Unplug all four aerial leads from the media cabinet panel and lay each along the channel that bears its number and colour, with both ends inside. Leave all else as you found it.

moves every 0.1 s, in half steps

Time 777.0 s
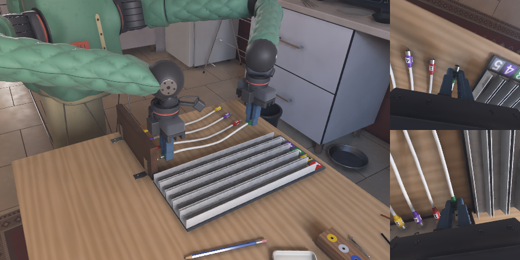C534 R484631418500600500550500413011e362548399 L546632463500600500564500423011e566569588

R496444501 L499438501500510500500
R496456501 L497448500500508500500
R500478500 L499474501
L500492500500502500500
hold
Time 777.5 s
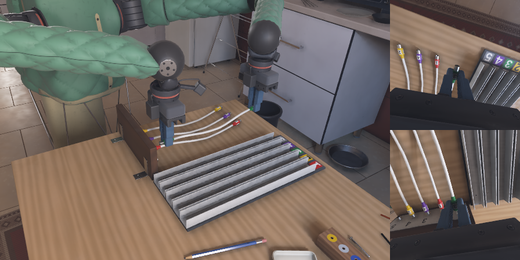C534 R484620419500600500550500413011e361544400 L547620463500600500558500419011e565564589

hold
hold
R503500486 L506498483500502500500
R513500467e520508500 L515500462500504500500
R521502448e528512500 L525502438500504500500
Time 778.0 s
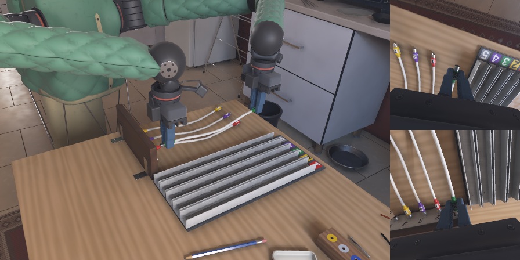C534 R485620415500600500550500413011e361545400 L548620459500600500557500418011e564564585

R525502435e531514500 L534502421499506499500
R528500426e534518500 L538500411499506499500e476504403
R529500422e540520500 L539500407499506499500e470508397
R527506431e542522500 L535504414499506499500e469514401
R524510439 L532510425499506499500e469520410
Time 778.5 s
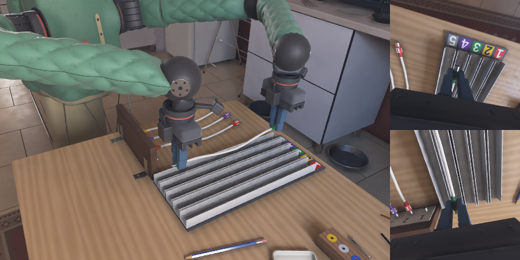C534 R493621396500600500550501413011e368548400 L559621436499600501552501415011e559565563

R517514458 L524514448499504499500e474520429
R510520476 L514520469499504499500e481520451
R504528493 L504528487e490524470
R501532501 L500534497e494528477
R500530503 L499532501e496524482
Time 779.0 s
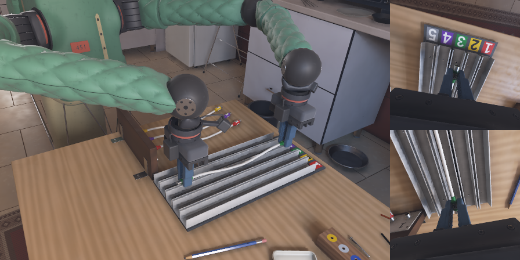C534 R496627389500600500550500413011e371552399 L562627427500600500550500413011e556569555

R500526503 L499526501e494518483
R500518503 L497518503
R499512501500500500510 L497512503500500500510
R499504501500500500509 L499504501500500500509
hold
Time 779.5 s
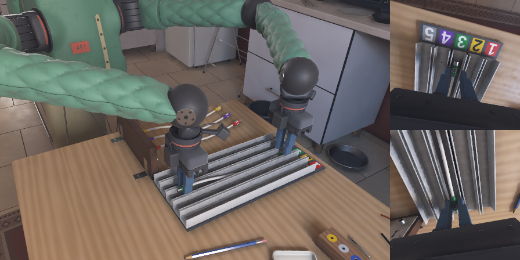C534 R496632389500600500550500413021e371554399 L562631427500600500550500413020e556570554

hold
hold
hold
hold
hold
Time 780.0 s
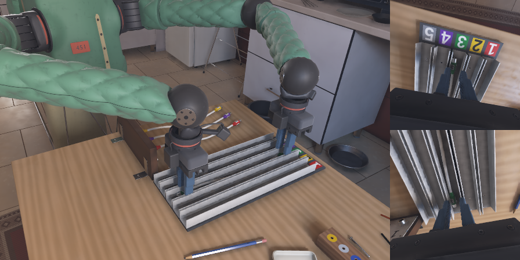C534 R496632389500600500550500413020e371554399 L562631427500600500550500413020e556570554

hold
hold
hold
hold
hold
R499486504500500500512 L496484507500498500512
